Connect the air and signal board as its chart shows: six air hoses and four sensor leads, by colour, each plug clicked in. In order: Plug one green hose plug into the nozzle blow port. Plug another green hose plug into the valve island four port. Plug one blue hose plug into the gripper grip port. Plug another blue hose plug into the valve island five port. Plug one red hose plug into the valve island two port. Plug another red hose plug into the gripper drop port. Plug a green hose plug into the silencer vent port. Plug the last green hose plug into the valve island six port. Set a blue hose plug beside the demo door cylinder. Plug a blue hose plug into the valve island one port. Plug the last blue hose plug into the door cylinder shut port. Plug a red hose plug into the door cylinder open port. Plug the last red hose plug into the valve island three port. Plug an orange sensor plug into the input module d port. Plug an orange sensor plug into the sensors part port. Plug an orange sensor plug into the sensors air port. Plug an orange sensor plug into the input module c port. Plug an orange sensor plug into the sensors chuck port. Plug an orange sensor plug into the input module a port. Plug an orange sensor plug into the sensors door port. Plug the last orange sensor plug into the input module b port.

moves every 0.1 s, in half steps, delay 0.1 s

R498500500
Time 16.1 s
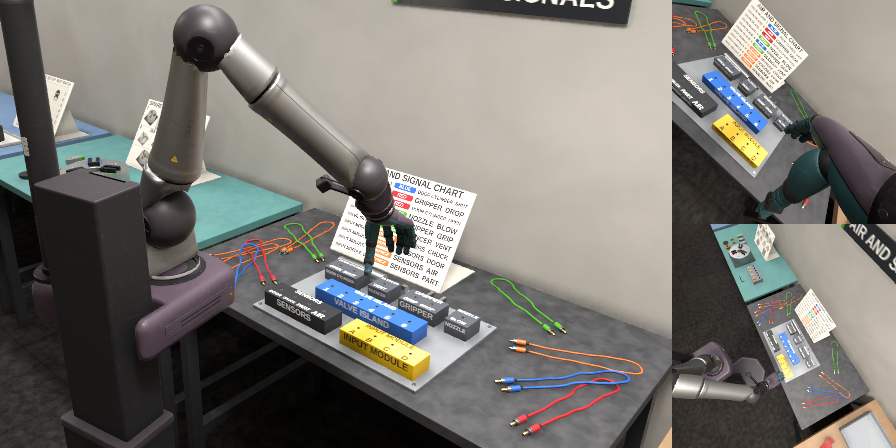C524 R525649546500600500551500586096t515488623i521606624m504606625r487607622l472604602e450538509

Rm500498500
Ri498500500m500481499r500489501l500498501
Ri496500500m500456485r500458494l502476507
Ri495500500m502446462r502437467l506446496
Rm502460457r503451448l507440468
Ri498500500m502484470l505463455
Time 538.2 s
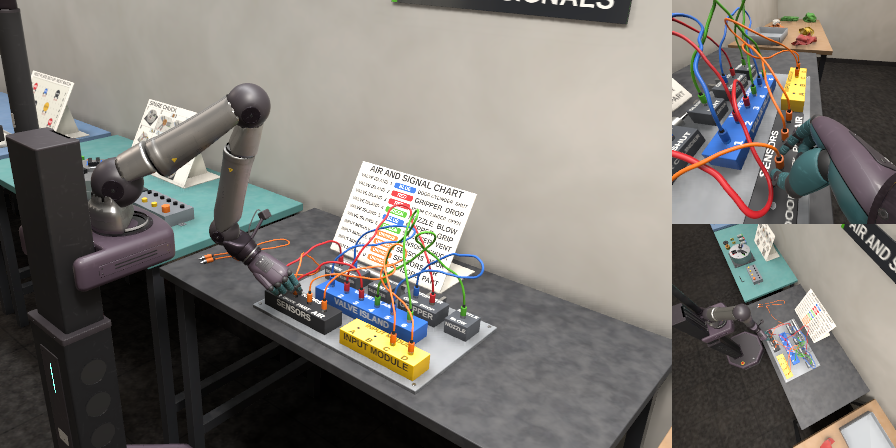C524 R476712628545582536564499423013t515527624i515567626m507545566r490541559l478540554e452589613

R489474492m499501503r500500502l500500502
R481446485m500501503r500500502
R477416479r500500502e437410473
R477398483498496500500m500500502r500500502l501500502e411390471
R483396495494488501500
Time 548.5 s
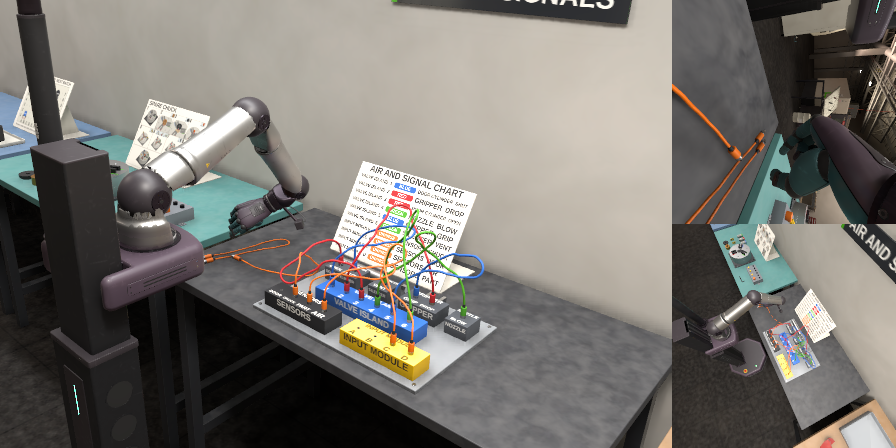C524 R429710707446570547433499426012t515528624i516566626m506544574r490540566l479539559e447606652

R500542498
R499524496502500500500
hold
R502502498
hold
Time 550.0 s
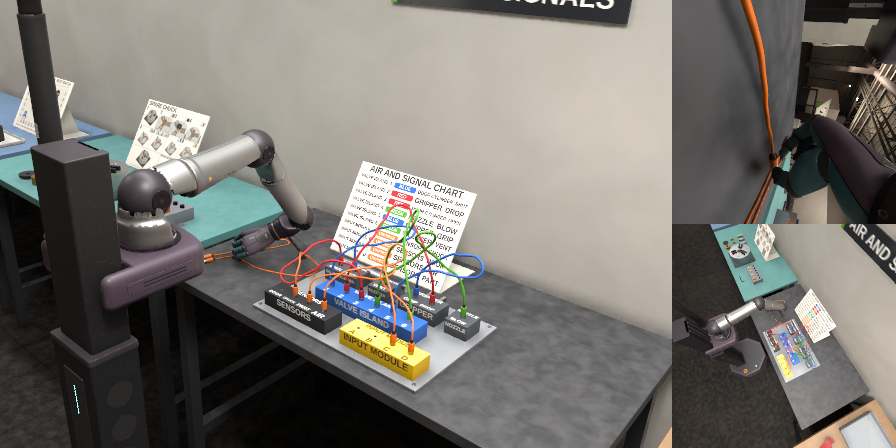C524 R430728706436558551438500422008t515530624i515563625m506544574r490540566l478539560e450626655

hold
hold
hold
Rt500506500i500496500
hold
Rt500506500i500496500
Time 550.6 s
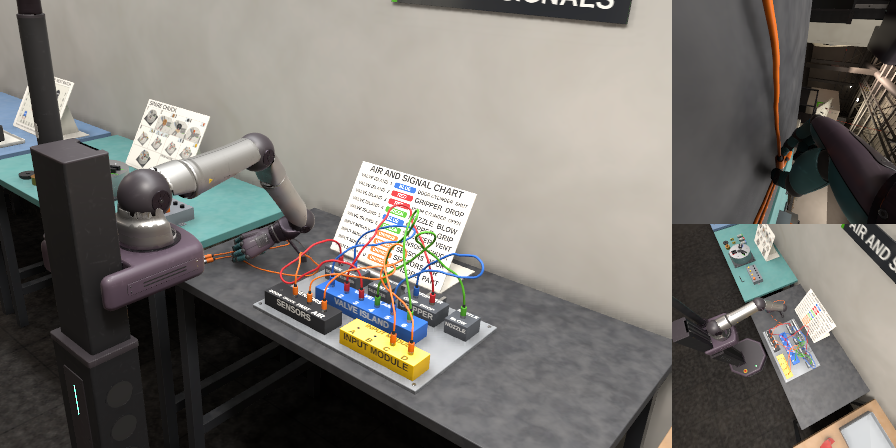C524 R430730706436558551438500422008t515530625i515563625m506544574r490540566l478539560e450629655

Rt500505500i500495500
Rt501503499i501497499
Rt501508497i501492497m500500498r500500499l501500498
Rt502512495i502488495m500500497r500500497
Rt501507498i501493498m500500497l501500497
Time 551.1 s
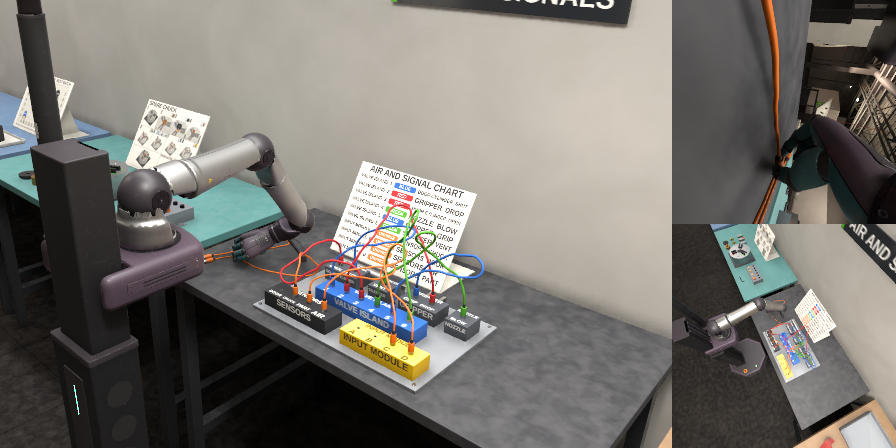C524 R430730706436558551438500422002t515535624i516560625m506544574r490540566l479539559e450629655

Rm500500497r500500497
Rm500500497r500500497l500500498
Rm500500497r500500497l500500498
hold
Rm500500497r500500497l500501498
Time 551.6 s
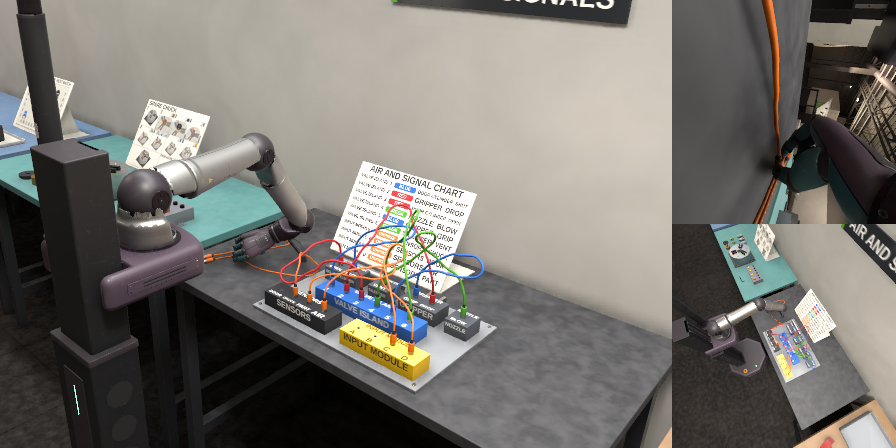C524 R430730706436558551438500422002t515535624i516559625m506544568r490540561l479539555e450629655

hold
Rm500500497r500501498l500501498
R500488498t501511496i502490496m500500497l500501498
R500468498t501513496i502488496
R503438493500502500500t501514496i502487496m500501498r499501499
R506408487500504500500l500501499
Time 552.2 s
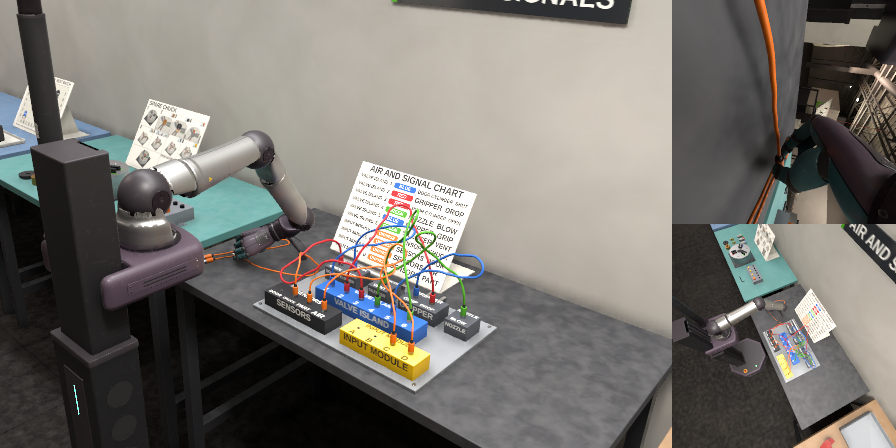C524 R429727706437558551438500422001t515536624i516559625m507544564r490541558l478541552e450627655

R516388473500512500500r500501499e513390466
R526380458500524500500
R536386442500536502500t502516494i503483494r500501499
R540400433500542502500t502519492i503480492
R542416431500546502500t502516494i502484494r499501499
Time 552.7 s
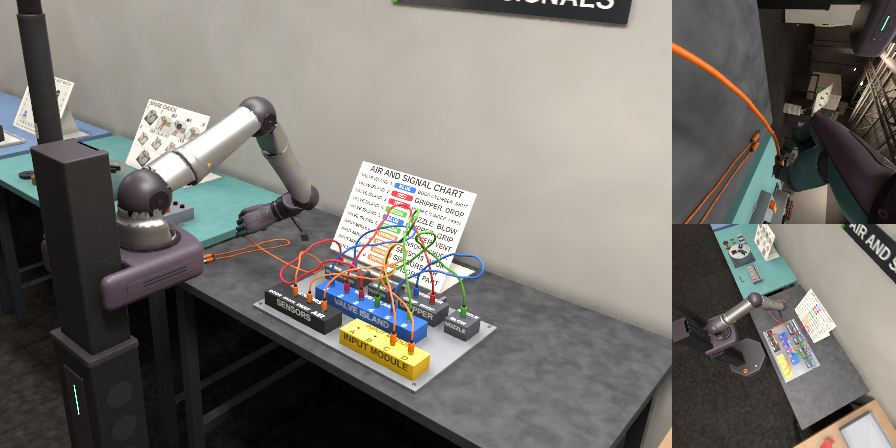C524 R435705700445558560426501432001t515536624i516559625m507545563r490542556l478542551e452604647

R542428433500548500500t502513496i503487495
R540436433500548500500
R541438435500548500500i502487495
R539440435500546502500
R541440435500546502500
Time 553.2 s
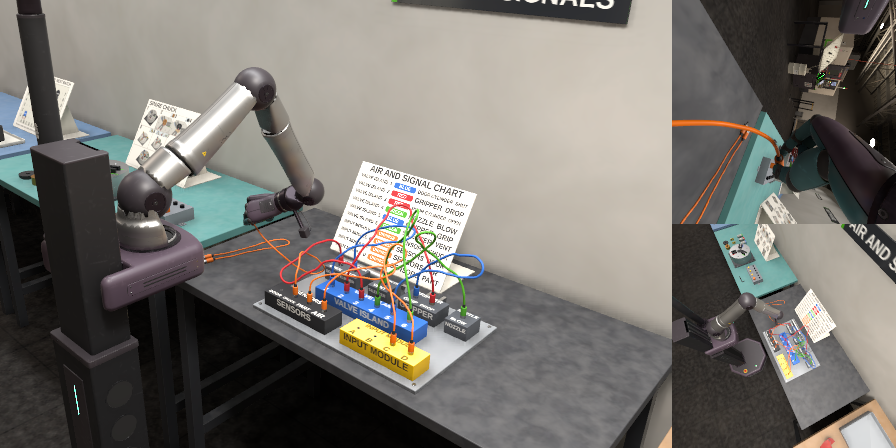C524 R444690686469558575408500462002t515535624i516559625m507545563r489543556l478542551e454583630

R541442435500548500500
R539440435500548500500
R539442437500548500500
R539444437500548502500
R539448439500548500500
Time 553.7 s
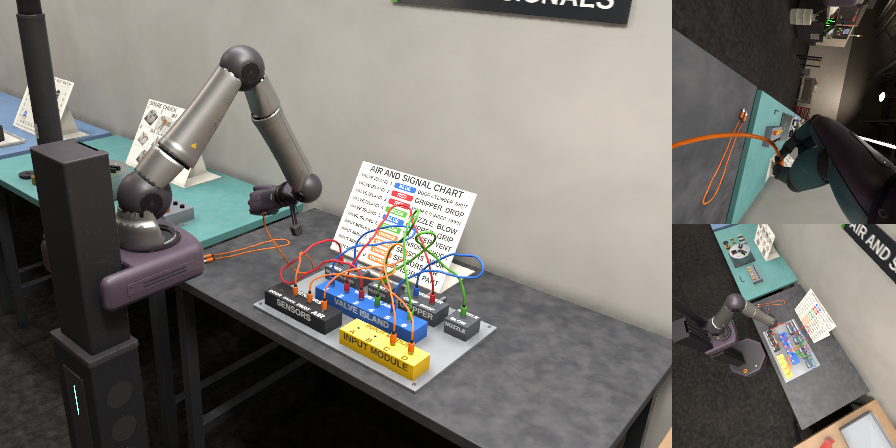C524 R454678673497558581400500496002t515535624i516559625m507545563r489543556l478542551e449568615

R539454439500548500500
R537464440500548500500
R537474440500548500500
R539482439500548500500
R539490439500548500500
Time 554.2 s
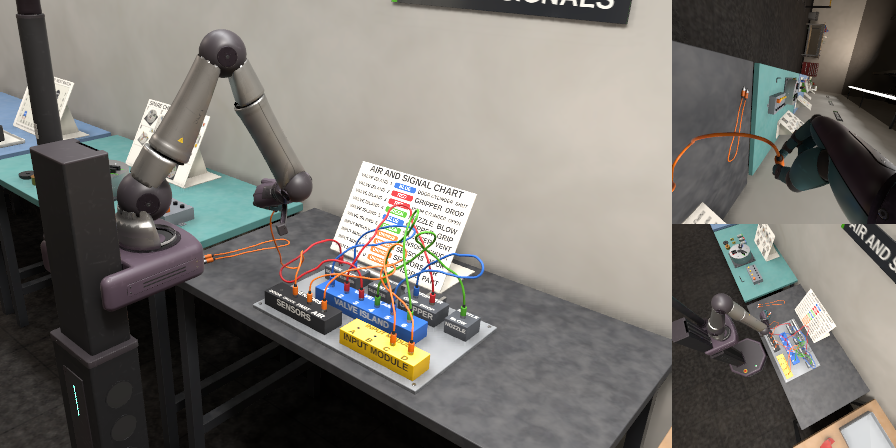C524 R463670661525558577405500531002t515535624i516559625m507545563r489543556l478542551e440559604

R540494441500548500500
R540498441500548500500
R540498441500548500500
R540500441500548500500
R540500441500548500500
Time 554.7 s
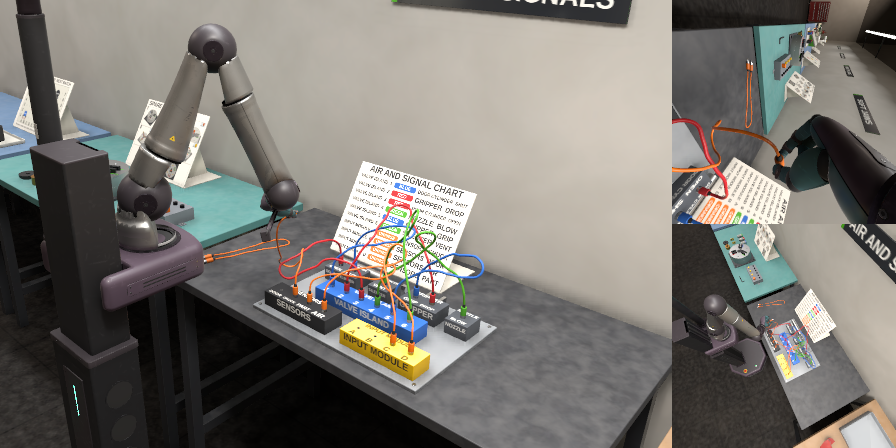C524 R473669648550558564422499562002t515535624i516559625m507545563r489543556l478542551e436555597

R540500443500548498500
R542498443500550498500
R542498443500550500500
R542498443500548500500
R542500443500548500500
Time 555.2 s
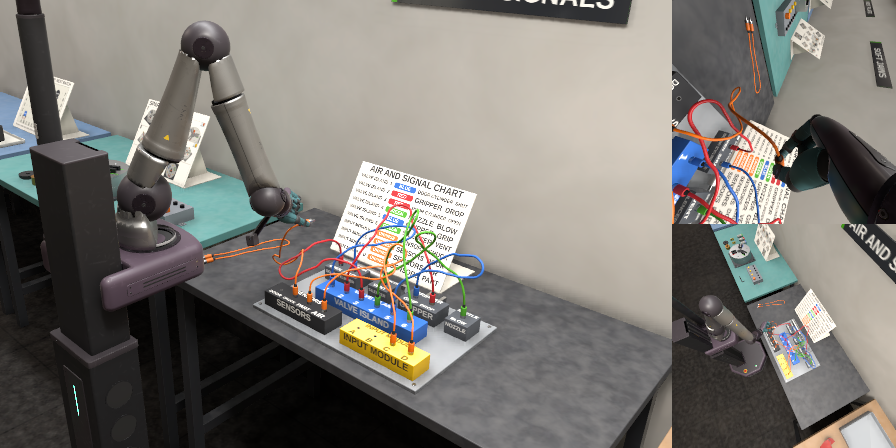C524 R483669635570558542449499586002t515535624i516559625m507545563r489543556l478542551e433554594

R542500443500548500500
R542500445500550500500
R542498445498550500500
R542498445498548500500
R542498445500548500500t502515494i502486495
